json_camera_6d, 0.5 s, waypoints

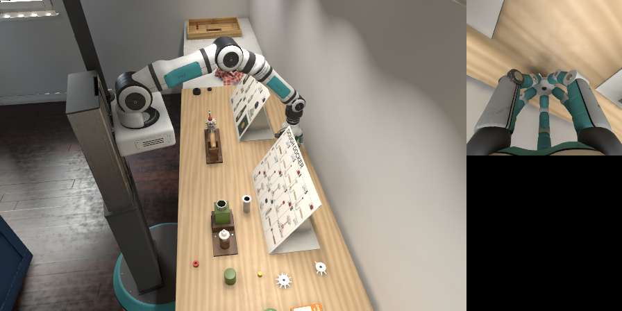R 274 -45 1555, 2 74 67, 22 -66 72, 30, tips 0 -22 147, 22 -7 146, 13 18 147, -14 19 147, -21 -7 146. Base. Camera 1059, -2 -74 -67
{"arm": {"position": [0.274, -0.045, 1.555], "rotation": [-0.975, -0.136, 0.173, 0.220, -0.659, 0.719], "gripper": 0.030, "thumb": [0.000, -0.022, 0.147], "index": [0.022, -0.007, 0.146], "middle": [0.013, 0.018, 0.147], "ring": [-0.014, 0.019, 0.147], "little": [-0.021, -0.007, 0.146]}, "base": [0.000, 0.000, 0.000]}

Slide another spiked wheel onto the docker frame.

{"arm": {"position": [0.237, -0.137, 1.482], "rotation": [-0.975, -0.137, 0.172, 0.220, -0.658, 0.720], "gripper": 0.015, "thumb": [0.000, -0.010, 0.140], "index": [0.005, -0.002, 0.138], "middle": [0.004, 0.005, 0.138], "ring": [-0.003, 0.004, 0.137], "little": [-0.005, -0.002, 0.138]}, "base": [0.000, 0.000, 0.000]}
